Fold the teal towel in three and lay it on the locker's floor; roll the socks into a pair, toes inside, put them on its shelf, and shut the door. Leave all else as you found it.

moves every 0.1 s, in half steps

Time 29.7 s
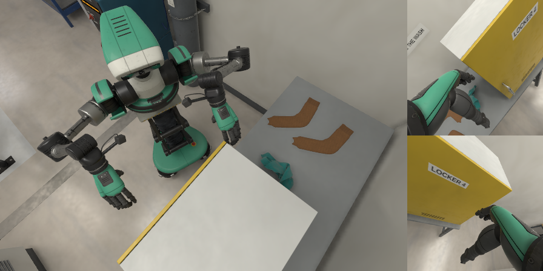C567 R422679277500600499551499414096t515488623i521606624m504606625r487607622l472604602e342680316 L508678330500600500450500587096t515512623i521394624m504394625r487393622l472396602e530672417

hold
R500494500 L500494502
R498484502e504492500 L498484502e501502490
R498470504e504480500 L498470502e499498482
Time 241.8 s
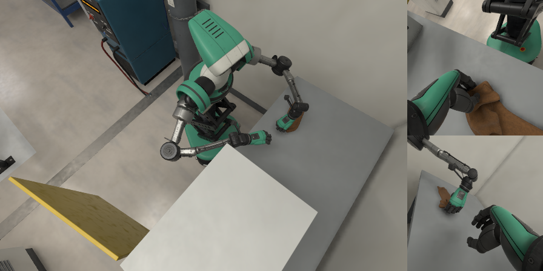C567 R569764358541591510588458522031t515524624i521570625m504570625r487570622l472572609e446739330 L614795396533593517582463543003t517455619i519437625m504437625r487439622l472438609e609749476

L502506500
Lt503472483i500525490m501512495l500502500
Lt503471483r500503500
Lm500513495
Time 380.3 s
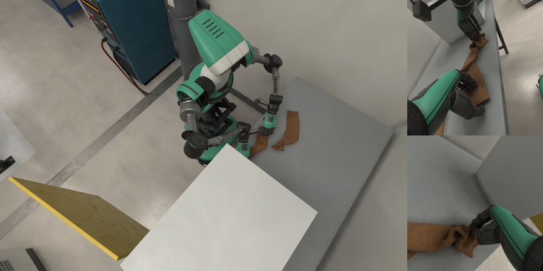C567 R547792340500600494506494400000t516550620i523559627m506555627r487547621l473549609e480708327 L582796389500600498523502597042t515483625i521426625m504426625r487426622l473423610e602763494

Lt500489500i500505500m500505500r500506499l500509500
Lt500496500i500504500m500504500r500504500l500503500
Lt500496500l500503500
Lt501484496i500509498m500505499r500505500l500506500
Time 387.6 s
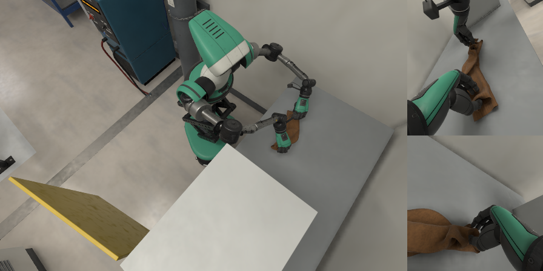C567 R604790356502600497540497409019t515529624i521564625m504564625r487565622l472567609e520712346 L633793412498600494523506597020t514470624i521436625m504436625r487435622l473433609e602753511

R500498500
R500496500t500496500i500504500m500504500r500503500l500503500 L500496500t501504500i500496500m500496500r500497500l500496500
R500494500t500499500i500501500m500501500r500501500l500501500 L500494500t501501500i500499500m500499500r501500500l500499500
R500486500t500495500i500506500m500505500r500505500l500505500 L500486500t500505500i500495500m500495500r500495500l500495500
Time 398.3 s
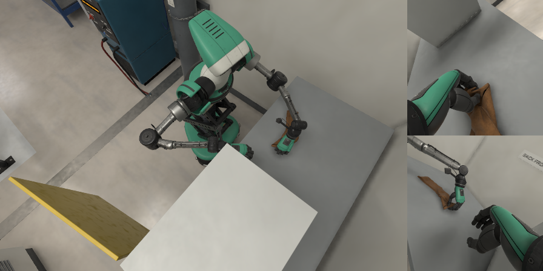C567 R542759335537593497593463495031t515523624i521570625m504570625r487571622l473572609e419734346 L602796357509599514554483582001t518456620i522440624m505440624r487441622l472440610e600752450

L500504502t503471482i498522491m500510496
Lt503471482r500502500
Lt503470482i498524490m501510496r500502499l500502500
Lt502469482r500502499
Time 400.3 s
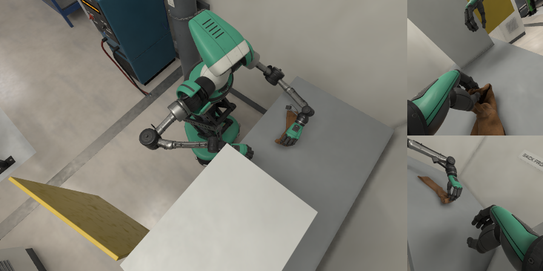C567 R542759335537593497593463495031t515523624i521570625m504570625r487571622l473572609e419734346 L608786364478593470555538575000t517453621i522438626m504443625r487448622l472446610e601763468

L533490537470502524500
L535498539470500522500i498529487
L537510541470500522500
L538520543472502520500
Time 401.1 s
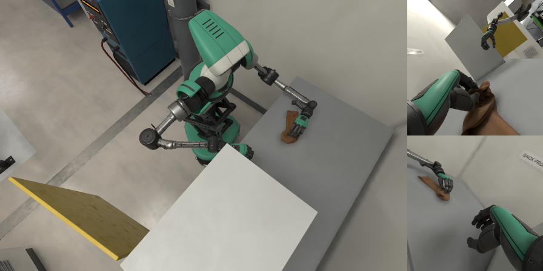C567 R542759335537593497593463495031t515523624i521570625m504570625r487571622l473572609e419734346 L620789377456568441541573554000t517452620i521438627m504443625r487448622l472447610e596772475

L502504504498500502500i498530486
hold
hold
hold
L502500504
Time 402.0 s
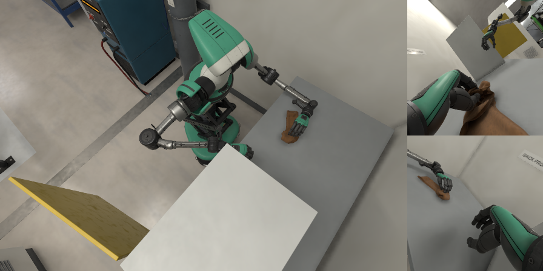C567 R542759335537593497593463495031t515523624i521570625m504570625r487571622l473572609e419734346 L622790379456568441541574554002t516458622i521440626m504441625r487442622l472441610e596771475

L509496509504500498500t498515503i501502499m501497500r500496500l500495500
L511490511508502495500t499515502i501494500m500493501r500493500l501492500
L513482515511502491500t500504500i500498500m500499500r500497500l501497500
L513474515517500487500t500506500i500493500m500494500r500492500l500493500
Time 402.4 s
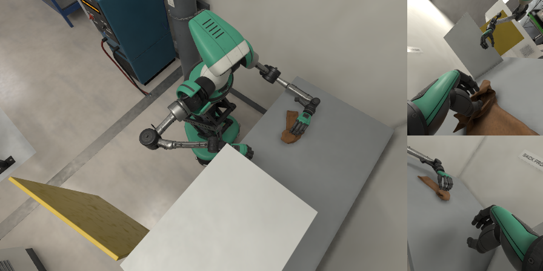C567 R542759335537593497593463495031t515523624i521570625m504570625r487571622l473572609e419734346 L625788382458573446544568558022t515473624i521436625m504435625r487436621l473433610e599769477

L509466513525498484500t501500500i500498500m500499500r500497500l500498500
L504456504528496480500t500505500i500493500m500493500r500493500l500493500
L498454498530496478500t500501500i500498500m500498500r500498500l500498500
L493454493530496478500t500507500i500493500m500493500r500494500l500493500
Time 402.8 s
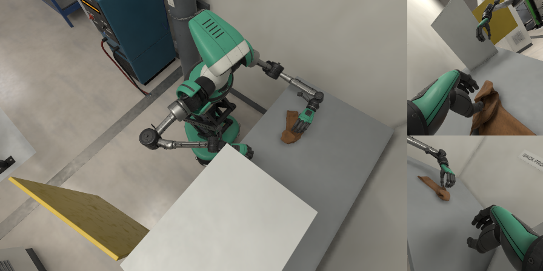C567 R542759335537593497593463495031t515523624i521570625m504570625r487571622l473572609e419734346 L626781383471588461551548571031t515476624i521430625m504430625r487429621l473427610e603763481

L491456491532494477500t500502500i500498500m500498500r500499500l500499500
L487460485532494477500t500507500i500494500m500494500r500494500l500494499
L480468480532496477500t500502500i500499500m500499500r500498500l500499499
L474476472532496479500t500507500i500494500m500494500r500493500l500493500
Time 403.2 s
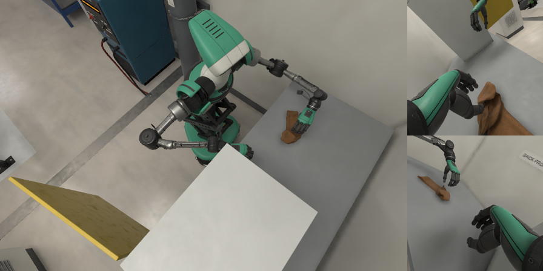C567 R542759335537593497593463495031t515523624i521570625m504570625r487571622l473572609e419734346 L624774381485597479554526580041t515481624i521425625m504425625r487424622l472423609e607755478

L470480470532496479500t500502500i500498500m500498500r500498500l500498500e513458461
L470482470530496479500t500506500i500493500m500493500r500494500l500494500e511458457
L472484474528496480500t500510500i500490500m500490500r500490500l500490500
L478488480523496484500i500490500m500490500l500491500
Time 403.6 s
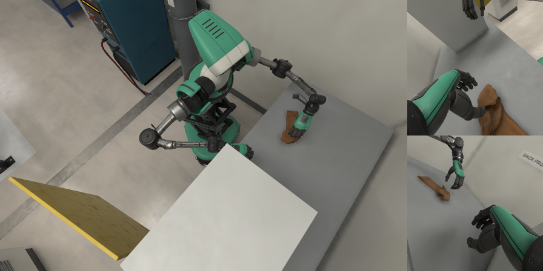C567 R542759335537593497593463495031t515523624i521570625m504570625r487571622l473572609e419734346 L618771376502600503553497585060t515490625i521415626m504415626r487415622l472412609e609747470

L487490487515498491500
L493494493508498495500l500499500
L498498498502500498500
hold
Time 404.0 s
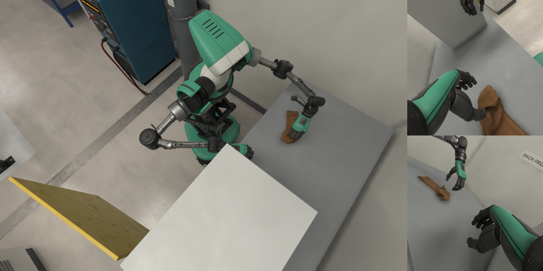C567 R542759335537593497593463495031t515523624i521570625m504570625r487571622l473572609e419734346 L617770374505600508552491585067t515494625i521412625m504412626r487412622l472410609e609745466

hold
L504502502498494500500r500501500l500501500
L508504503498488500500t501493500i499504500m500502500r500502500l500503500
L517506509498478500500t500498500i500502500l500502500
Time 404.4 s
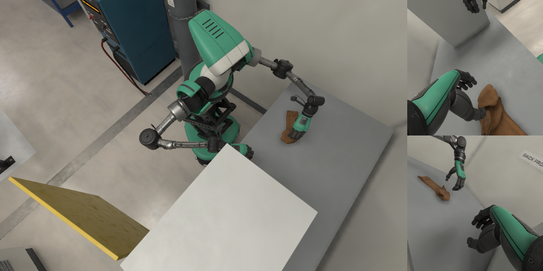C567 R542759335537593497593463495031t515523624i521570625m504570625r487571622l473572609e419734346 L618771375504600507547492588063t515491625i521414625m504413626r487413622l472412609e609745467

L523506510496470500500t500492500i500504500m500503500r500503500l500502500
L529508512494464500500t501480498i500511500m500507499
L529510512494462500500t500500499i500501500m500501500r500503500l500502500
L531510512494462500500t500506500i500499500m500502500
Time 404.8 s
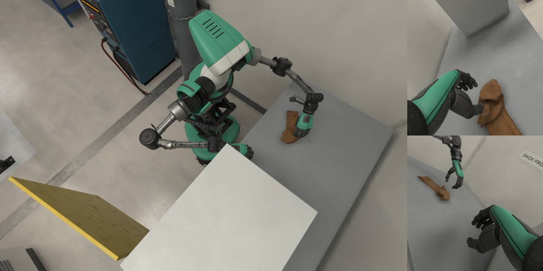C567 R542759335537593497593463495031t515523624i521570625m504570625r487571622l473572609e419734346 L623773377502600505524495597049t515482624i521419626m504417625r487416622l472414609e609747473

L529510512494462500500t499509501i500498500m500501501r500502500l500502500
L529508512494460500500m500502500
L529510512496460500500t500498500i500502500m500502500r500502500l500502500
L531510512496460500500t501493499i500503499m500502499r500502500
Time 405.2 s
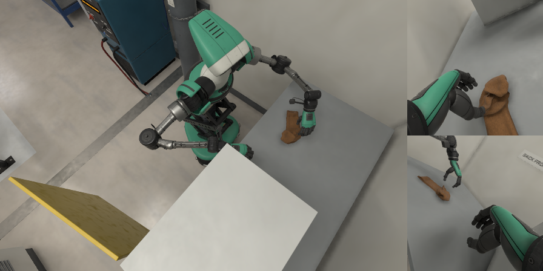C567 R542759335537593497593463495031t515523624i521570625m504570625r487571622l473572609e419734346 L629775379501600501496499600053t515487625i521419626m504419625r487418622l472417609e609749480

L529510512494462500500t500498500i500502500m500502500r500502500l500502500
L529510514494462500500t500495500i500503500m500502500
L527510512494462500500t500502500i500500501m500501500r500501500e500500524
L525518510496468498500
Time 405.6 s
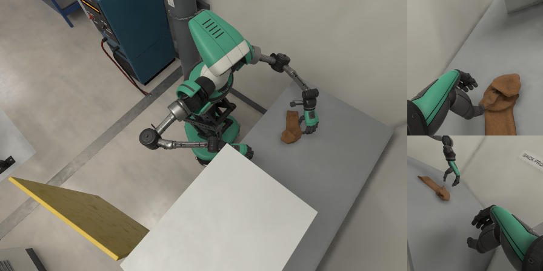C567 R542759335537593497593463495031t515523624i521570625m504570625r487571622l473572609e419734346 L635777381500600497469502595048t515484624i521421626m504421625r487420622l472418609e609750484

L519526507498474498500i500499500
L512538505498484500500t500501500
L504546504498492500500
L502552502
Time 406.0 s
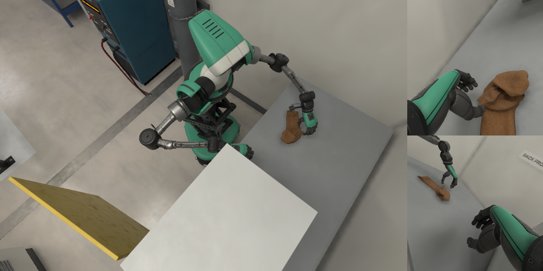C567 R542759335537593497593463495031t515523624i521570625m504570625r487571622l473572609e419734346 L638785382501600496460504591050t515486624i521421626m504421625r487420622l472418609e608753487

L498550500
L500538500
L498526500
L500512500
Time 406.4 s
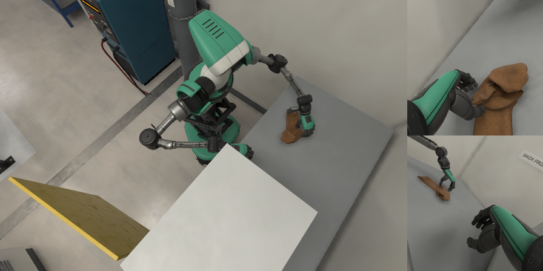C567 R542759335537593497593463495031t515523624i521570625m504570625r487571622l473572609e419734346 L638792382501600496460504591050t515486624i521421626m504421625r487420622l472418609e607756487

hold
hold
hold
L500496498512500503500
L502492496523500508500r500502500l500502500
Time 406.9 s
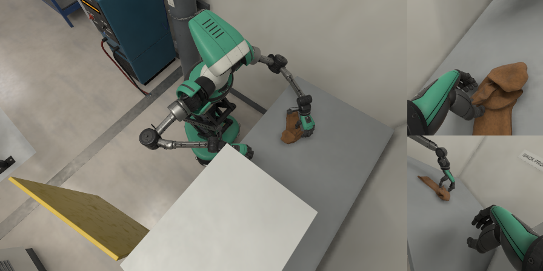C567 R542759335537593497593463495031t515523624i521570625m504570625r487571622l473572609e419734346 L638792382500600499460501592050t515486624i521421626m504421625r487420622l472418609e607755486

L500490494529500512500t500494500i500503500m500501500r500506500l500506500
L498494496527500512500t500498500i500502500r500501500l500501500
L496498498517500507500t500492499i500505499m500502499r500505500l500504500
Lt500502500i500499500m500501500r500498500l500498500
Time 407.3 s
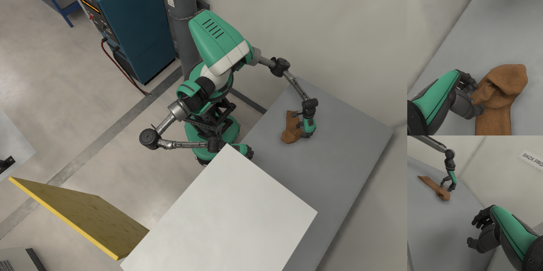C567 R542759335537593497593463495031t515523624i521570625m504570625r487571622l473572609e419734346 L637791382493599516461483590044t515482624i521424625m504422625r487424622l472422609e608752476

Li500499500
Lt500500501i500502501m500502501r500503500l500503500
L500498500t500496500i500505500m500504500
Lt500495500i500506500m500505500r500505500l500505500
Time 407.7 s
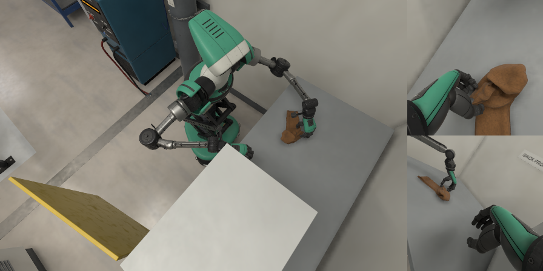C567 R542759335537593497593463495031t515523624i521570625m504570625r487571622l473572609e419734346 L637791382493598516460483590041t515481625i521426626m504424625r487426622l472424609e608752476

Lt500495500i500506500m500505500r500505500l500505500
Lt500496500i500506500m500505500r500505500l500505500
Lt500496500i500506500m500505500r500505500l500505500
Lt500496500i500506500m500505500r500505500l500505500
